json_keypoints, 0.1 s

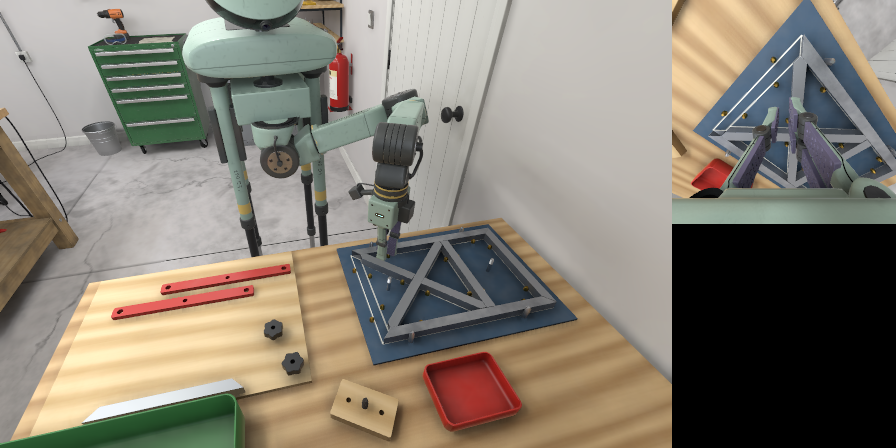R 629 160 946, 0 0 -100, -67 74 0, 12. Base. Camera 1090 -78 1428, -75 21 -63, 28 96 -2
{"arm": {"points": [628.1, 159.8, 1065.7, 639.5, 147.7, 945.8, 617.8, 171.7, 945.7]}, "base": [0.0, 0.0, 0.000]}

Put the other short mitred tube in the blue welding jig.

{"arm": {"points": [647.2, 105.4, 1083.6, 659.4, 94.3, 963.6, 636.0, 116.7, 963.5]}}
